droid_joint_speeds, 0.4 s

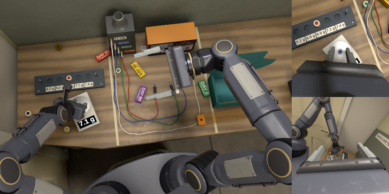R joints -9 -3 -15 110 61 80 47, 365 -97 1231, 11 98 -17, 91 -3 42, 110. L joints -3 27 -2 121 -13 12 153, 456 145 889, 35 -27 -90, -61 -79 0, 36. Torso joints 500. Base. Camera 109 -14 1965, 26 -9 -96, -32 -95 0

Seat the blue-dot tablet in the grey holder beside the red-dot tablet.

[0.00, 0.00, 0.00, 0.00, 0.00, 0.00, 0.00, 0.00, 0.00, 0.00, 0.00, 0.00, 0.00, 0.00, 0.00, 0.86, 0.000, 0.000, 0.000, 0.000]
